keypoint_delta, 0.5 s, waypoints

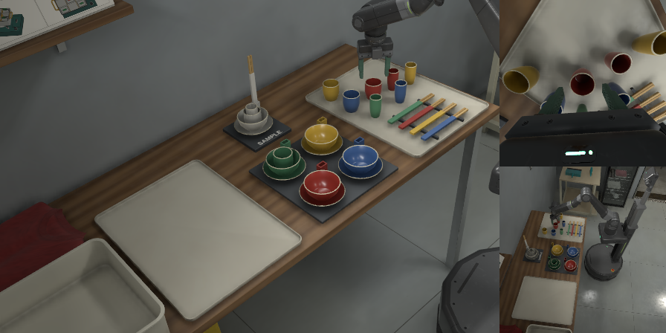R 314 1054 1732, 0 100 -1, 100 0 1, 74. Base. Camera 1155, -7 63 77, 99 11 0

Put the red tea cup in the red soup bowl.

R499535499501500503501500501 B500500500
